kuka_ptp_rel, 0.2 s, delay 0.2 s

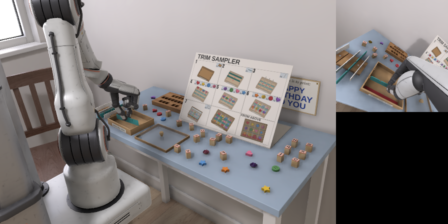R joints -51 0 133 -65 46 86, 423 287 50, -1 -1 -100, 99 -13 -1, 0, tips 22 57 176, 23 75 178, 9 64 89, -14 62 80, -32 60 72. Torso joints 418. Base. Camera -289 -693 623, 63 64 -43, 68 -73 -8

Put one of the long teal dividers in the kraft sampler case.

PTP_REL {A1 -0.01, A2 -0.90, A3 -0.42, A4 0.96, A5 0.97, A6 -1.89}
GRIP(0.3)
